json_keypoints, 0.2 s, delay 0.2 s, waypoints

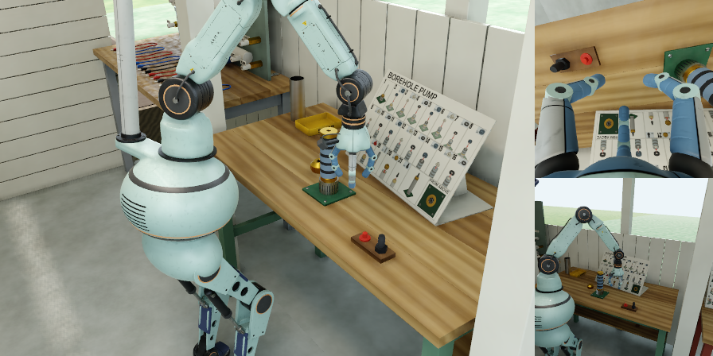R 181 -408 154, 1 1 -100, 82 57 1, 62, tips 0 -39 147, 34 20 146, -33 20 147. Base. Camera -880 -1169 880, 61 62 -49, 69 -72 -6
{"arm": {"points": [180.2, -409.1, 273.8, 147.5, -431.5, 153.4, 214.4, -384.8, 154.2], "thumb": [0.0, -38.6, 146.5], "index": [33.8, 19.9, 146.4], "middle": [-33.3, 19.6, 146.6]}, "base": [0.0, 0.0, 0.000]}

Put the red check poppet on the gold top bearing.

{"arm": {"points": [158.7, -442.6, 244.3, 124.4, -464.1, 124.1, 194.3, -421.1, 124.5], "thumb": [0.0, -38.8, 146.5], "index": [34.1, 19.9, 146.4], "middle": [-33.6, 19.7, 146.6]}, "base": [0.2, 0.4, 0.000]}
